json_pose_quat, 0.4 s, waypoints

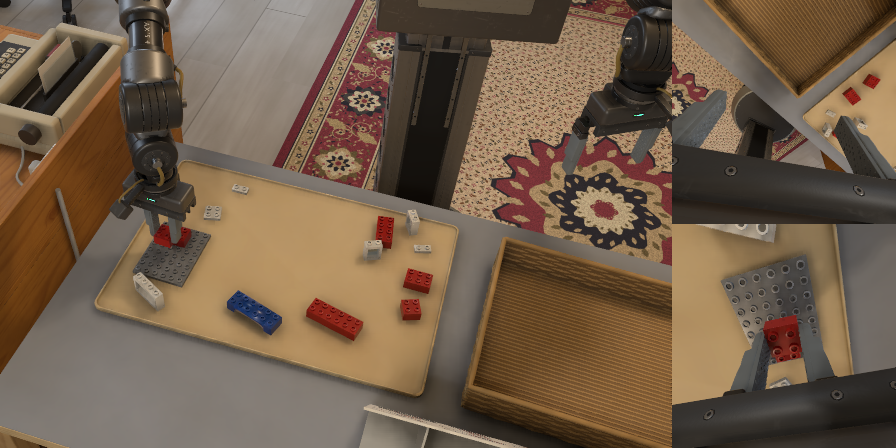R 504 -534 69, -1 0 -100, -31 -95 0, 30. L 527 161 333, 0 0 -100, 31 -95 0, 110. Camera 1373 -275 1087, -67 3 -74, -3 100 7
{"right": {"position": [0.504, -0.534, 0.069], "rotation": [0.000, 0.988, -0.157, -0.005], "gripper": 0.030}, "left": {"position": [0.527, 0.161, 0.333], "rotation": [0.001, 0.988, 0.155, 0.001], "gripper": 0.110}}

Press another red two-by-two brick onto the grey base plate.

{"right": {"position": [0.534, -0.535, 0.044], "rotation": [0.002, 0.991, -0.136, 0.000], "gripper": 0.018}}
